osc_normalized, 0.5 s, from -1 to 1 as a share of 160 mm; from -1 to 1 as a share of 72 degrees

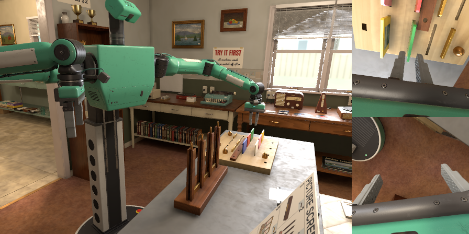R 436 -410 321, 0 0 -100, 82 -58 0, 110. L 492 639 130, 0 -1 -100, -96 -28 0, 20. Base. Camera 1106 -704 527, -66 71 -25, 73 68 1

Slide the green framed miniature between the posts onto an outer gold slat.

[0.000, 0.000, 0.000, 0.000, 0.000, 0.000, -1.00, 0.003, -0.004, -0.162, 0.000, 0.000, 0.000, 0.64, 0.000, 0.000, 0.000]
